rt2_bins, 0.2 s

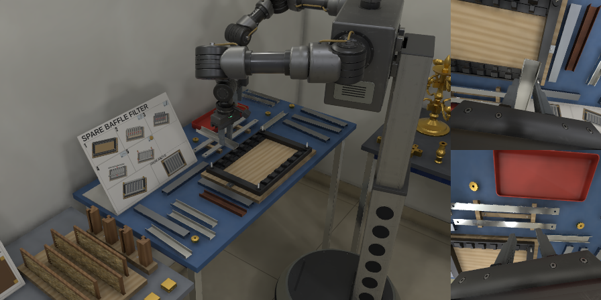R 546 -163 1007, 0 0 -100, -1 -100 0, 40. L 481 139 1000, 0 0 -100, 36 93 0, 29. Base. Camera -80 1573 1949, 31 -78 -54, -93 -36 -1

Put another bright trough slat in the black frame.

0 130 85 122 128 128 119 222 124 125 122 127 129 60 254 128 128 128
